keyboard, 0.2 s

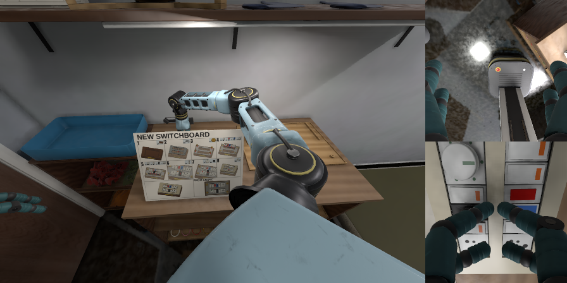R -146 540 558, 0 100 0, -5 0 100, 3, tips 19 -10 131, 19 9 131, -19 13 109, -19 -14 109. L -464 353 76, 0 100 0, 58 0 81, 112, tips 19 66 131, 19 -66 131, -19 -66 131, -19 66 131. Base. Head -54 46. Camera 624, 0 72 70, 100 0 0

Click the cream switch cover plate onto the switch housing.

R> f5 x1
